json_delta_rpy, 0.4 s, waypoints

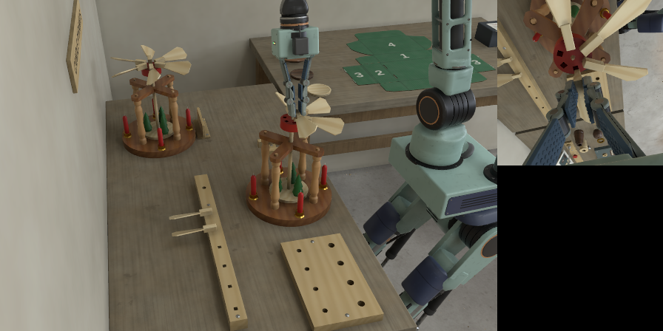R 420 -23 295, 2 27 -96, -100 4 -1, 11. Base. Camera 823 1000 900, -22 -79 -58, -96 27 -1

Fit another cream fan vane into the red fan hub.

{"arm": {"position": {"x": 1.7, "y": -2.5, "z": -3.8}, "rotation": {"roll": 0.0, "pitch": 0.0, "yaw": -3.9}, "grip": 0.00}, "base": {"forward": 0.1, "left": -0.1, "turn_left": 0.0}}
